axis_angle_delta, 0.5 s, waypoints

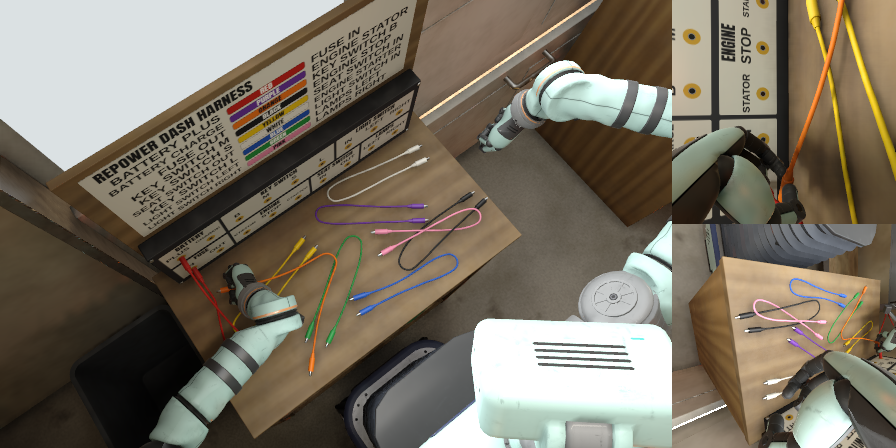R 459 -368 166, 56 -31 -77, -22 84 -50, 11, tips 14 23 90, 15 56 91, 5 37 62. L 534 214 31, 26 54 -80, -91 41 -2, 2, tips 15 -29 90, 15 -48 91, 5 -38 53. Base. Camera 242 160 1075, 25 -18 -95, -60 -80 0

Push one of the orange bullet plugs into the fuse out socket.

right position: 0.0 0.0 0.0; gripper: 1.0; thumb: 0.0 0.0 0.0; index: 0.0 0.0 0.0; middle: 0.0 0.0 0.1
left position: -0.1 -0.9 2.6; rotation: 0.23 0.43 -0.87 24.7; gripper: 0.0; thumb: 0.2 -1.2 -0.7; index: 0.3 1.2 -0.8; middle: 0.0 0.0 0.0
